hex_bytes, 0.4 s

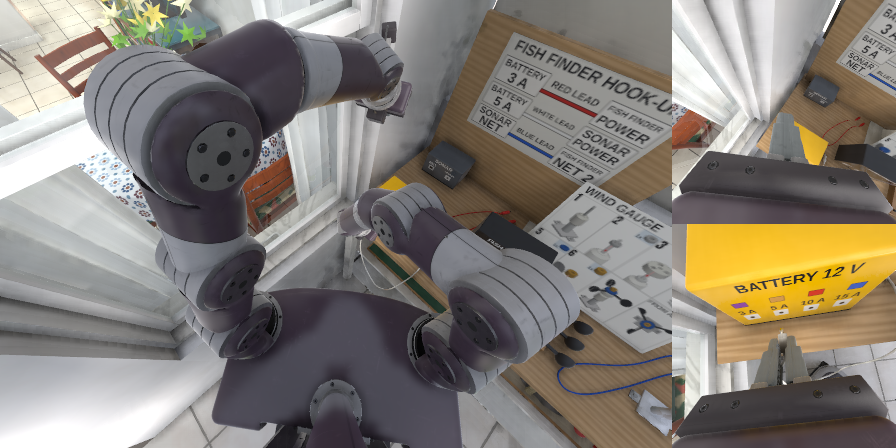R 129 744 407, 42 82 39, 69 -1 -72, 11. L 114 363 499, 28 73 63, 92 -1 -40, 0. Base. Camera 807, 0 87 49, 100 0 0

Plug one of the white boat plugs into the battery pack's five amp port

7DC7EA8447E6834838FF28098077FF800800800FFF800800800
